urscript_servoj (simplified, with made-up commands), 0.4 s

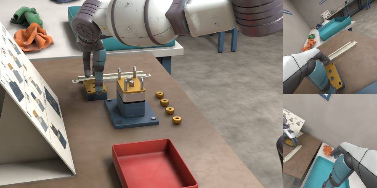R joints 29 106 -4 127 85 -58 42, 545 -429 444, 0 0 -100, 100 0 0, 119, tips 21 -14 152, 30 130 154, 6 130 155. L joints 83 25 -81 65 102 -55 -56, 798 11 45, 0 -1 -100, -12 99 -1, 119, tips 21 13 152, 34 -129 154, 9 -129 154. Torso joints 524. Camera 837 1342 585, -12 -91 -40, -99 13 1
right: servoj([0.5107, 1.8537, -0.0669, 2.2176, 1.4767, -1.0147, 0.7272])
right: rq_move(0)
right: set_thumb([0.021, -0.014, 0.152])
right: set_index([0.030, 0.130, 0.154])
right: set_middle([0.006, 0.130, 0.155])
left: servoj([1.4407, 0.4340, -1.4179, 1.1261, 1.7838, -0.9531, -0.9812])
left: rq_move(0)
left: set_thumb([0.021, 0.013, 0.152])
left: set_index([0.034, -0.129, 0.154])
left: set_middle([0.009, -0.129, 0.154])
set_torso([0.524])

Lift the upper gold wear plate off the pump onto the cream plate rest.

right: servoj([0.5117, 1.8536, -0.0678, 2.2179, 1.4765, -1.0147, 0.7273])
left: servoj([1.4944, 0.5206, -1.4429, 1.3026, 1.6574, -0.8678, -0.6219])
left: rq_move(44)
left: set_thumb([0.022, 0.001, 0.154])
left: set_index([0.034, -0.114, 0.155])
left: set_middle([0.009, -0.117, 0.154])
